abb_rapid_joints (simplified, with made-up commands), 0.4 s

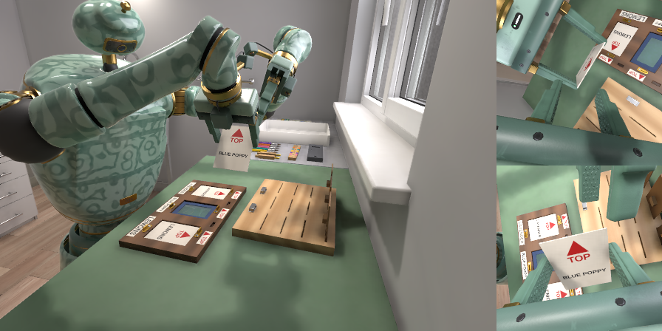R joints 111 15 -65 72 148 -112 -9, 577 19 230, -20 56 -81, 95 32 -1, 75. L joints 103 29 -47 84 141 -113 -51, 597 77 277, 2 -69 -72, -54 60 -59, 45. Torso joints 143. Base. Camera 926 -443 377, -53 78 -34, 82 57 2
T_ROB_R: MoveAbsJ [110.8,15.0,-64.6,71.9,147.7,-111.6,-9.5], v10, fine, tool0;
T_ROB_R: g_MoveTo 74.8;
T_ROB_L: MoveAbsJ [103.2,28.8,-46.6,84.0,141.2,-112.8,-51.1], v10, fine, tool0;
T_ROB_L: g_MoveTo 45.1;
Set_torso [143.4];
Set_base [0.0,0.0,0.0];

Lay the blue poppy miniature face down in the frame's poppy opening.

T_ROB_R: MoveAbsJ [112.9,20.7,-73.8,90.5,137.8,-100.3,18.4], v200, fine, tool0;
T_ROB_R: g_MoveTo 72.0;
T_ROB_L: MoveAbsJ [100.2,33.4,-50.1,92.7,117.7,-94.2,-22.1], v150, fine, tool0;
T_ROB_L: g_MoveTo 73.1;
Set_base [0.1,0.1,0.0];
